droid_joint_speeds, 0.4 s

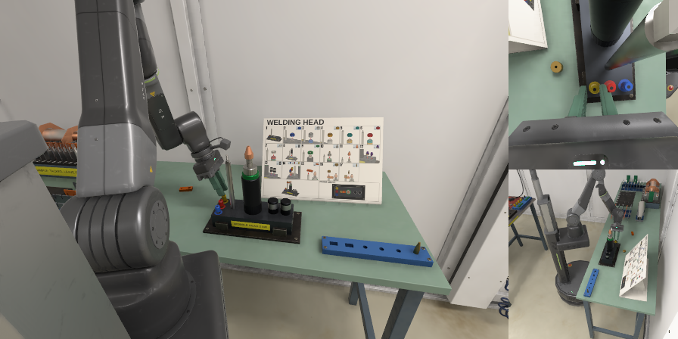R joints 7 40 113 -31 38 134, 407 -166 100, -14 -30 -95, -91 42 0, 20. Torso joints 495. Base. Camera -247 -154 504, 87 -16 -46, -22 -97 -6

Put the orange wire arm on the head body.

[-0.14, -0.06, -0.42, 0.64, 0.23, -0.62, 0.68, 0.000, 0.000, 0.000, 0.000]
